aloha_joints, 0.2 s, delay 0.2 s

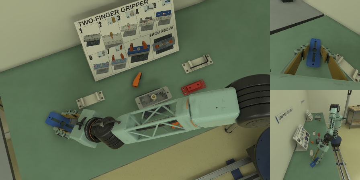R joints -34 71 56 -67 21 -96, 1125 613 29, 73 10 -68, 13 -99 0, 57. Torso joints 164. Base. Camera 680 740 1244, 20 -31 -93, -85 -52 -1
[-0.600, 1.241, 0.986, -1.164, 0.368, -1.675, 0.32, 0.164, 0.000, 0.000, 0.000]

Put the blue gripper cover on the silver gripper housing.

[-0.596, 1.220, 1.010, -1.145, 0.358, -1.700, 0.27, 0.164, 0.000, 0.000, 0.000]
